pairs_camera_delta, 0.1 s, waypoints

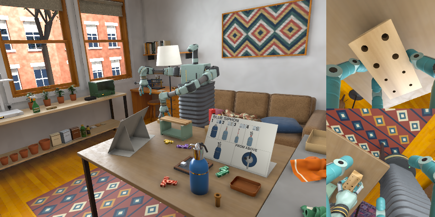R -193 -155 2215, 6 97 23, 62 -22 76, 100, tips 0 -58 147, 51 29 146, -51 29 146. L 15 115 2098, 7 96 26, -70 24 -67, 53, tips 0 52 146, 19 -18 143, -17 -18 143. Base. Camera 705, -7 -96 -26

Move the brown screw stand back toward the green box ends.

R: position x=+1 y=+0 z=-1 grip=+1 thumb thumb_x=+0 thumb_y=-1 thumb_z=+0 index index_x=+0 index_y=+0 index_z=+0 middle middle_x=+0 middle_y=+0 middle_z=+0 | L: position x=-7 y=+1 z=+0 rotation rx=-0.1 ry=+1.8 rz=+0.9 grip=-15 thumb thumb_x=+0 thumb_y=-24 thumb_z=-4 index index_x=-4 index_y=+13 index_z=-3 middle middle_x=+6 middle_y=+16 middle_z=-5 | base forward=+0 left=+0 turn_left=+0.0
